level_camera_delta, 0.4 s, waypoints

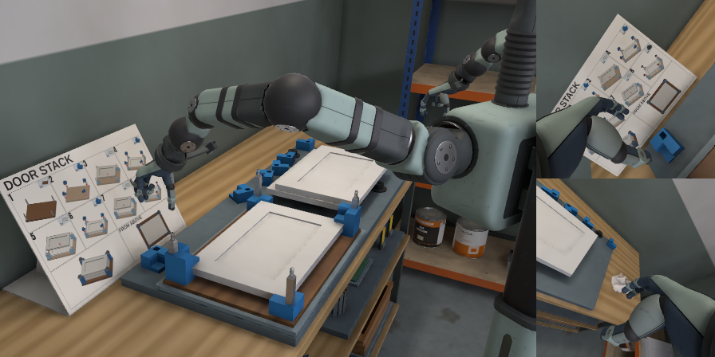R 533 494 1636, -1 100 1, -65 -1 76, 62, tips 12 2 105, 20 77 105, 5 77 105, -8 34 55. L -225 534 1069, 0 100 0, 86 0 -51, 65, tips 12 -1 105, 20 -78 105, 5 -79 105, -8 -34 55. Base. Camera 716, 1 41 91, 100 -3 0

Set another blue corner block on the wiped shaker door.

R500500500500500500499t500500500i500500500m500500500r500500500 L501536501500500500501t500499500m500500500r500500500 B500500500
